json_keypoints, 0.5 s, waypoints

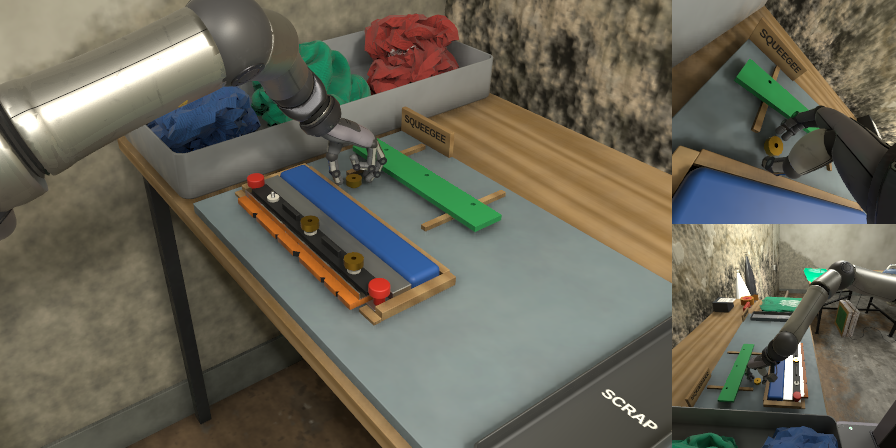R 609 7 37, 0 0 -100, 95 -32 -1, 35, tips 12 16 104, 20 63 105, 6 63 105, -8 34 55. Base. Camera 85 -756 582, 44 69 -57, 83 -55 -3
{"arm": {"points": [609.4, 6.4, 156.9, 583.2, 15.8, 37.1, 634.8, -1.9, 36.8], "thumb": [12.3, 15.5, 104.4], "index": [19.9, 62.6, 105.2], "middle": [5.7, 62.6, 104.9], "ring": [-8.3, 34.1, 55.0]}, "base": [0.0, 0.0, 0.000]}

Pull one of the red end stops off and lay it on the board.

{"arm": {"points": [563.7, 24.3, 196.1, 547.4, 29.7, 74.2, 600.3, 16.5, 78.8], "thumb": [12.1, 15.7, 104.4], "index": [19.9, 62.5, 105.2], "middle": [5.7, 62.7, 104.8], "ring": [-8.2, 34.2, 55.0]}, "base": [0.0, 0.1, 0.000]}
